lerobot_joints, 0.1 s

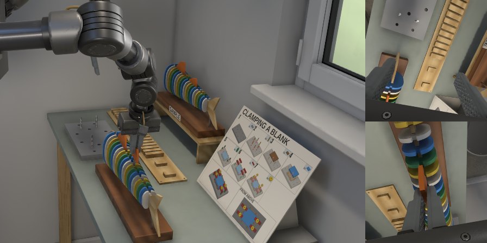R joints 101 4 -126 87 -40 19 -112, 526 -7 199, -9 26 -96, -94 -33 0, 5. L joints 131 36 -130 136 -70 4 117, 427 324 345, 16 20 -97, 87 43 24, 84. Torso joints 834. Base. Camera 544 -1387 835, 8 93 -37, 100 -6 7
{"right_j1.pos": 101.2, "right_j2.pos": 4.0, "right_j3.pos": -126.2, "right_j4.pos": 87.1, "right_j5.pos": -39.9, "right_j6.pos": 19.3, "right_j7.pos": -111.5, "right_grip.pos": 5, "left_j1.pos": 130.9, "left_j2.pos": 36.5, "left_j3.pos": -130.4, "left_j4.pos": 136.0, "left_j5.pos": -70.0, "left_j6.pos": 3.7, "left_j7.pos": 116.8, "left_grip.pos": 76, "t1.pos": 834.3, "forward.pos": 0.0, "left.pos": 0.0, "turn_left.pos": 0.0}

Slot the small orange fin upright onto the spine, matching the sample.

{"right_j1.pos": 100.5, "right_j2.pos": 3.9, "right_j3.pos": -126.5, "right_j4.pos": 86.7, "right_j5.pos": -39.6, "right_j6.pos": 19.0, "right_j7.pos": -111.9, "right_grip.pos": 0, "left_j1.pos": 130.9, "left_j2.pos": 36.4, "left_j3.pos": -130.4, "left_j4.pos": 136.0, "left_j5.pos": -70.0, "left_j6.pos": 3.7, "left_j7.pos": 116.8, "left_grip.pos": 76, "t1.pos": 834.3, "forward.pos": 0.0, "left.pos": 0.0, "turn_left.pos": 0.0}
